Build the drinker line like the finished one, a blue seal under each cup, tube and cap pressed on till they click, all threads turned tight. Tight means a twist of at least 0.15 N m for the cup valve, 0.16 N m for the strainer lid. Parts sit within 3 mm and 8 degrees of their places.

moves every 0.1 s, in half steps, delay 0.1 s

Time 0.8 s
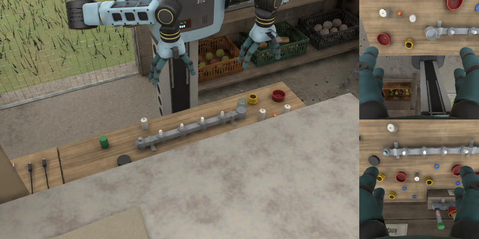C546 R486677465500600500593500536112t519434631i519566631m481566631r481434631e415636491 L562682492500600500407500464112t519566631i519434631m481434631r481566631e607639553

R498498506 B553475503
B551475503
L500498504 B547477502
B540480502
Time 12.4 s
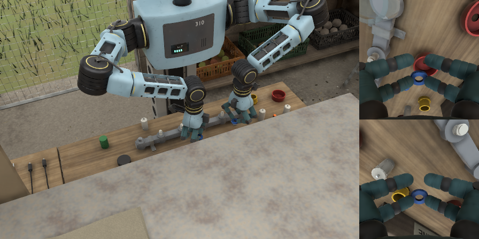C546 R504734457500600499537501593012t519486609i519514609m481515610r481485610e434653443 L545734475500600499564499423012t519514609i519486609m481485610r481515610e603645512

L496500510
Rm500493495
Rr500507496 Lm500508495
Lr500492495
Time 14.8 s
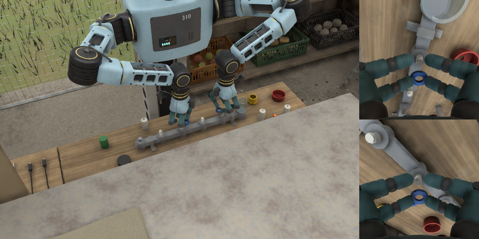C546 R492734472500600499535501594012t519486609i519514609m481515610r481485610e423653454 L533734488500600500558500418012t519514609i519486609m481485610r481515610e592645523

Rm500488492 Lm500512491
R496500502 L502500504r500487491
R490502504 L506502508
R486504506502500500500r500513491 L510506510m500513491
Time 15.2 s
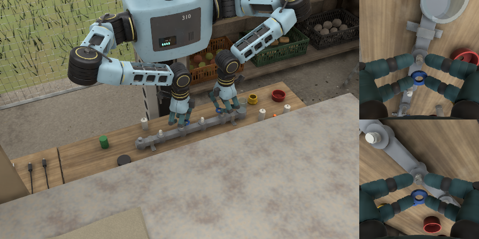C546 R492735472500600499535501594012t519486609i519514609m481515610r481485610e422654454 L533734488500600500558500418012t519514609i519486609m481485610r481515610e592645524

R482510508 L514512512r500486490
R482510506m500487491 L514514512
R486510504 L510512510m500513490
R490506502 L506510506
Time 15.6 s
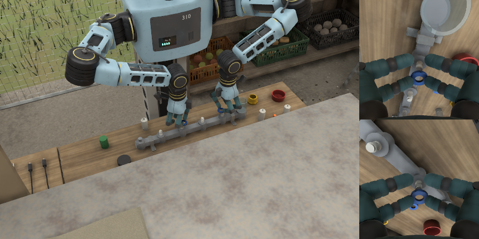C546 R489736473500600500535500594012t519486609i519514609m481515610r481485610e420654454 L535736490500600500558500418012t519514609i519486609m481485610r481515610e594646525

R494506502r500514491 L502508504m500514490r500486489
R498510502m500486491r500514490 L502510502
R500516502 L500514502r500485489
R500520502m500486490 L500520502
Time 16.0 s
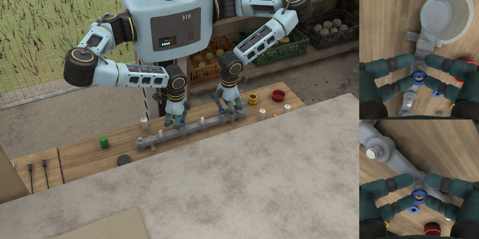C546 R488738473500600500535500594012t519486609i519514609m481515610r481485610e420655454 L536737490500600500558500418012t519514609i519486609m481485610r481515610e594647525

R500526502 L498526502m500514489r500485488
R500534502 L498532502m500515489
R500538500m500486490r500515489 L500536500
R500536500m500486491 L500534500r500484488
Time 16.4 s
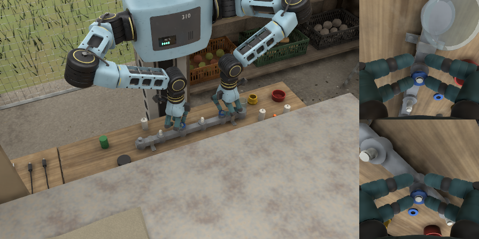C546 R488741474501600500535500594012t519486609i519514609m481515609r481484610e420657454 L536741491499600500558500419012t519514609i519486609m481485609r481516609e594649524

R500532500r500516489 L500532500
R500526500m500485491 L500526500m500515490r500483488
Rr500517491 L500524500502500498500
R498520500 L500518500r500482490
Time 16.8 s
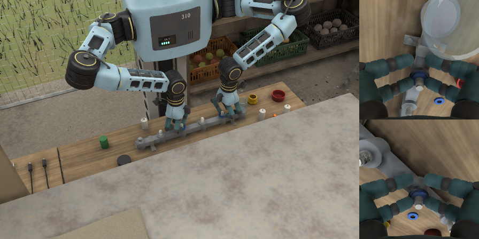C546 R488743474502600499536500593012t519486609i519514609m481515607r481484607e420658454 L536743491499600499558499419012t519514609i519486609m481485607r481516607e594651524

R498510500m500485493r500518492 L500508500
R498506500m500484493r500519492 L500502500m500516493r500481491
R498506500m500484493 Lm500517493
Rm500483493r500519491 Lr500481490
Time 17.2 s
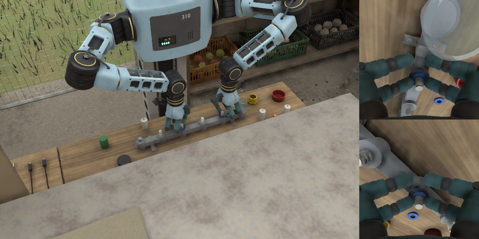C546 R488743474502600500536500593012t519486609i519514609m481515609r481485609e420658454 L536743490499600499558500419012t519514609i519486609m481484609r481515609e594650524

hold
R500510502
Rr500519489 Lm500518490r500481488
Rt500490500i500511500m500493493r500509492 Lt500510500i500490500m500508493r500491491
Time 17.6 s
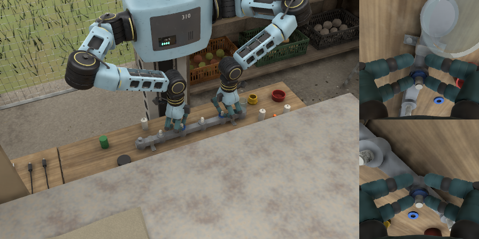C546 R488742474501600500536500593012t519486609i519514609m481515610r481485610e420658454 L536742490499600499558500419012t519514609i519486609m481485610r481515610e594650524

R500510500t500489501i500512501m500496494r500506493 Lt500511500i500489500m500505493r500493492
R500508500m500498494r500504493 L498506500t500509500m500503494r500495492
Rm500499496r500503495 L498502502i500495500m500502496r500497494
R500492502m500500498r500501497 L498490502m500500497r500499496
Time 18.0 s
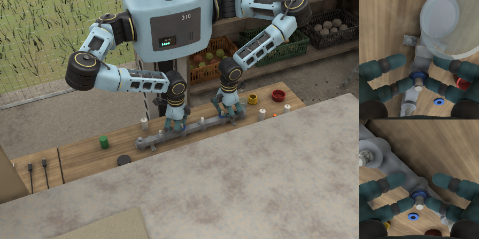C546 R488743473501600500535500593033t519475610i519525610m481517606r481485606e420658454 L536743490500600500558500419033t519525609i519476609m481484607r481515606e594651523

R500474502m500502500r500499499 L498470502m500499499r500500498
R500456482m500503501r500497501 L492454492500518500500m500496500r500504501e494474502
R501448440500496500500m500507503r500491504 L478452474500552500500m500492503r500509504e480476484
R502454394500494500500m500507503r500491504 L461462455500590500500m500492504r500509505e463484463
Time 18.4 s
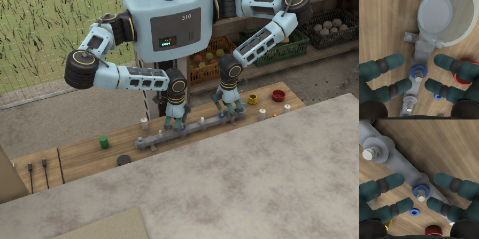C546 R488737470500600500535500594034t519475610i519525610m481520607r481482607e418656454 L535737489500600500549500413034t519525609i519475610m481481606r481518606e593647524

R504474360500490500500r500493503 L449480441500614500500
R503492342498490500500 L445498435500626500500r500504502
R503506336498490500500m500502501r500498501e516510496 L443510433500630500500
R503514336498490500500 L445518435498630500500
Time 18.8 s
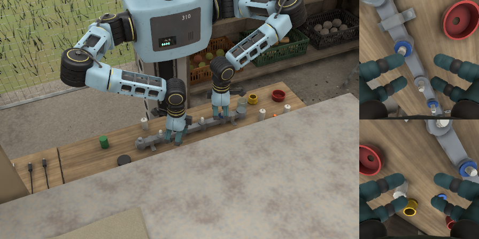C546 R489734444500600501529499596034t519475610i519525610m481525609r481476609e417656455 L526735478501600501480501402034t519525609i519475610m481475609r481525609e584648514

R505522340498490500500 L445522437498628502500
R503526352496490500500 L451526441498620502500
R504530374496492500500 L457526449498604502500
R502530404496494500500 L467526461498582502500
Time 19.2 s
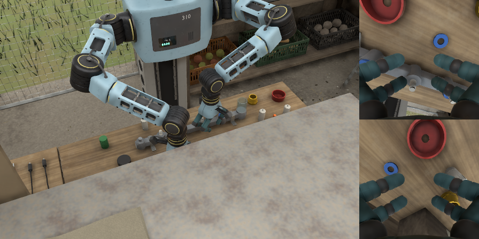C546 R490738418500600502524499597034t519475610i519525610m481525610r481475610e426661453 L517739467500600501420501440034t519525609i519475610m481475609r481525609e575654506

R501528440 L478522474498556502500
R501522468496498500500 L488516484498534500500
L494510494
hold
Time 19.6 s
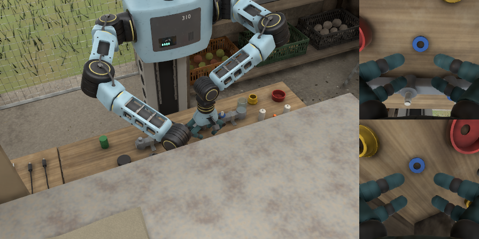C546 R490743409500600501522499598034t519475610i519525610m481525610r481475610e431665453 L514743463500600501407501463034t519525609i519475610m481475609r481525609e571658503

hold
R500500502
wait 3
R502500502
hold
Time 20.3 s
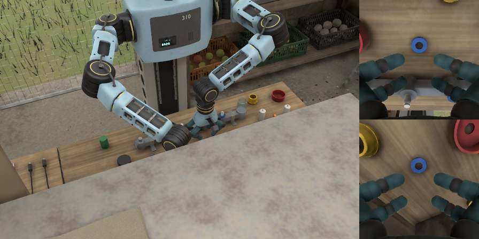C546 R490743409500600500522500598034t519475610i519525610m481525610r481475610e431665453 L514743463500600500407501463034t519525609i519475610m481475609r481525609e571658503

hold
R500498502
L500498502
hold
R500500502 L500500502
R500508502 L500510502
R500522502 L500522502
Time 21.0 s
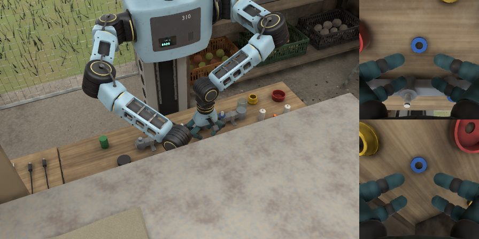C546 R490743409500600500522500598034t519475610i519525610m481525610r481475610e431665453 L514743463500600500407501463034t519525609i519475610m481475609r481525609e571658503

R500538502 L500538502
R500548502 L502548500498500502500e488522492
R500544504 L502546502e488520492
R500532504 L502534502e494518496
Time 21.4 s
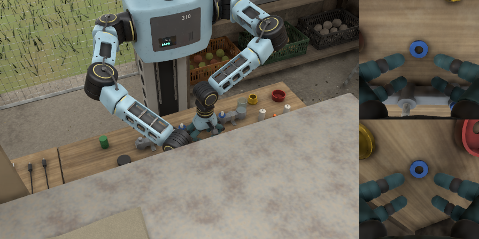C546 R490750409500600500522500598034t519475610i519525610m481525610r481475610e433669453 L514750463500600500407500463034t519525609i519475610m481475609r481525609e570661502

R500518504 L500518504
hold
hold
hold
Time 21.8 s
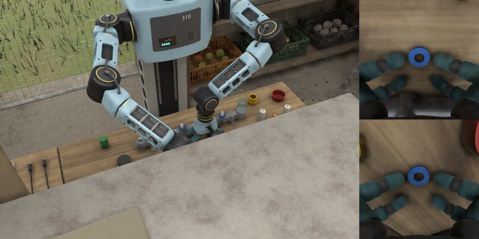C546 R490753409500600500522500598034t519475610i519525610m481525610r481475610e434670453 L514753463500600500407500463034t519525609i519475610m481475609r481525609e569663502

Rt500503499i500496499m500496499r500504499 Lt500495500i500504500m500505500r500496500
Rt500511499i500489499m500489499r500511499 Li500505500m500504500
Lt500498499i500504498m500504498r500496498
Rt500502499i500497499m500497499r500503499 Lt500495500i500505500m500505500r500495500
Rt500501498i500497497m500497498r500503498 Lt500495500i500505500m500505500r500495500
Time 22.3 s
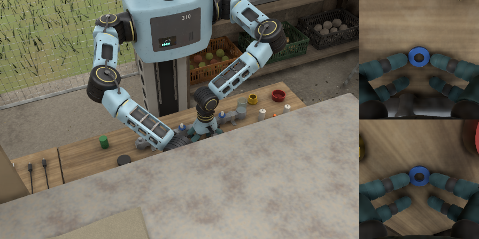C546 R490753409500600500522500598019t519483609i519518609m481516609r481484609e434670453 L514753463500600500407499463026t519521609i519479609m481479609r481521609e570663502

Ri500497497
Rt500503499i500495498m500496498r500504498 Lt500496500i500505500m500504500r500495500
Rm500497499 Lt500499499i500502499m500502499r500498499
Lt500497498i500505497m500504497r500496497
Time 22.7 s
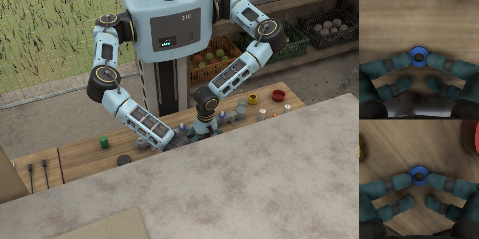C546 R490753409500600500522500598015t519484608i519516607m481514607r481486607e434670453 L514753463500600500407499463016t519516609i519483609m481484609r481516609e570662502

Rt500503499i500496498m500497499r500502499 Lt500497498i500505497m500504497r500496497
Ri500495498m500497499r500503499 Lt500496498i500506497m500505498r500496498
Rt500504499m500497499r500503499 Lr500497499
Rt500505498i500493497m500497499r500503499 Lt500495498i500507497m500503499r500497499
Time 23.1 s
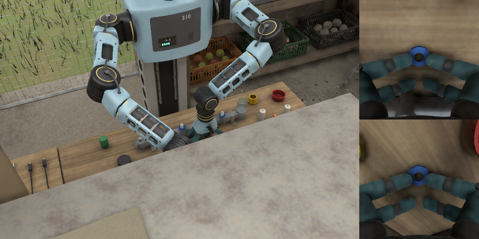C546 R490753409500600500522500598015t519484608i519515608m481511606r481489606e434670453 L514753463500600500407499463016t519516609i519484609m481489606r481512606e570663502

Rr500503499 Lt500494497i500508496m500502499r500497499
R500500502i500492496m500498499
R500486502 L500490502
R500468504 L500476502500502500500
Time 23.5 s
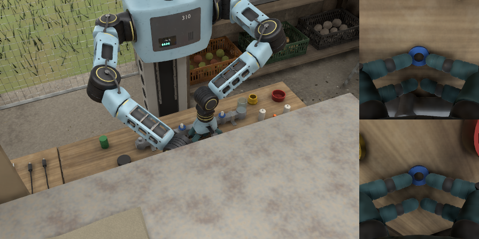C546 R490753409500600500522500598015t519484608i519515608m481509605r481492605e434670453 L514753463500600500407500463015t519515609i519484609m481491605r481509605e570662502

R494440526 L502448508500508500500t500496498i500507496r500501501
R491422556 L502426518500520500500i500506496m500499501r500502501
R484424594 L507422536500538498500m500498501
R480438620i500493496m500501501r500499501e430448507 L507430552500558498500t500497499i500505497m500498502r500502501
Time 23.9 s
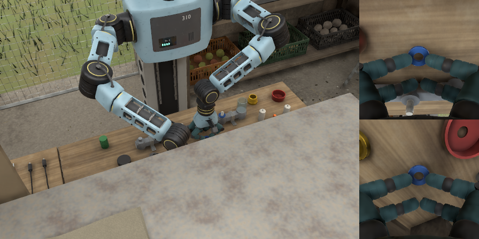C546 R489742416500600499522501598015t519484609i519515609m481508605r481492605e425662453 L514742466500600499404499473015t519515609i519484609m481490606r481510606e573656504

R476456636e434456511 L509448564500572500500
R476470644t500504498i500494496 L511462568502578500500
R477480646 L511476570502580500500
R476488642r500499500 L511484568502578498500m500499500r500501500
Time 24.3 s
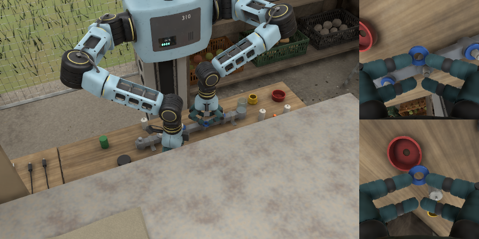C546 R485735440500600499522501597015t519484609i519515609m481509606r481491606e414656455 L516735477500600499402500517015t519515609i519484609m481489607r481511607e579651509

R478494626 L509494562502570500500t500498499i500504498r500501501
R482498606m500501500 L507500552502558500500e514490514
R487502578 L505506536500542500500e508496508
R491504552 L502510522500526500500
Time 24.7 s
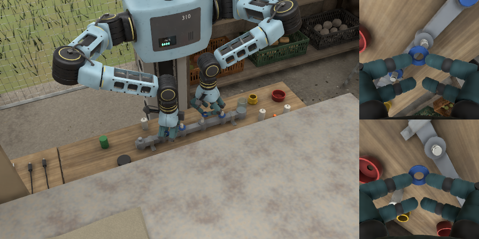C546 R482735459500600499522501598015t519484609i519515609m481510606r481491606e410655457 L517734486500600500415500552015t519515609i519484609m481488607r481512607e582650512

R494504528
Ri500493495m500499500r500501500 L500506506
Rt500505498i500492495
hold
